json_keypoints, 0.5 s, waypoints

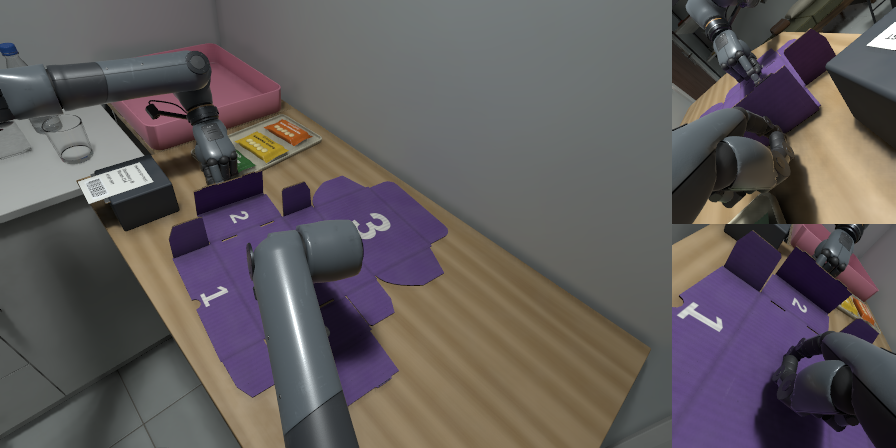R 504 11 13, 0 -1 -100, 34 94 -1, 0, tips 36 77 95, 29 110 121, 6 40 65, -13 38 59. L 563 322 11, -3 -10 -99, 15 98 -11, 0, tips 35 -77 94, 29 -104 123, 6 -40 65, -13 -37 59. Base. Camera 258 -290 551, 54 46 -70, 70 -71 8
{"right": {"points": [504.2, 12.2, 132.8, 501.0, 1.6, 12.9, 507.7, 20.4, 12.8], "thumb": [35.7, 77.3, 94.8], "index": [29.5, 109.8, 121.1], "middle": [5.6, 40.1, 65.1], "ring": [-13.0, 37.7, 59.5]}, "left": {"points": [566.0, 334.3, 130.6, 564.3, 331.6, 10.3, 561.2, 311.9, 12.4], "thumb": [34.9, -77.5, 94.2], "index": [28.9, -103.8, 123.3], "middle": [5.6, -40.1, 65.1], "ring": [-13.0, -37.5, 59.4]}, "base": [0.0, 0.0, 0.000]}

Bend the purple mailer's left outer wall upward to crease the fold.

{"right": {"points": [505.3, 15.8, 123.0, 500.3, -0.1, 3.7, 507.2, 19.2, 2.6], "index": [29.6, 108.6, 121.1], "middle": [5.6, 40.2, 65.0], "ring": [-12.9, 37.8, 59.4]}, "left": {"points": [570.1, 347.0, 137.8, 561.9, 311.2, 23.1, 559.1, 292.9, 30.8], "index": [29.7, -112.3, 119.2], "middle": [5.6, -40.1, 65.0], "ring": [-12.9, -38.0, 59.2]}}
